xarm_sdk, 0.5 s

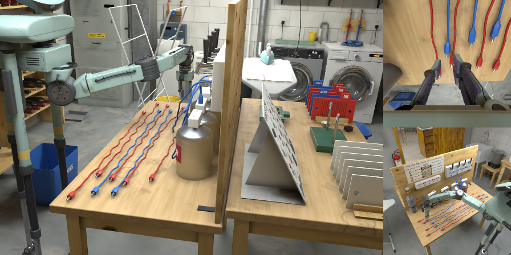R 648 522 895, 1 12 -99, -100 7 0, 27. Base. Camera 994 -1383 1458, -15 92 -36, 98 17 3
arm.set_servo_cartesian([647.6, 521.7, 894.7, 179.9, 6.9, -94.2])
arm.set_gripper_position(194)
base.move(0.0, 0.0, 0.0)

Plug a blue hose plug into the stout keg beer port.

arm.set_servo_cartesian([645.5, 505.0, 851.1, 180.1, 3.4, -97.4])
base.move(0.1, 0.0, 0.0)
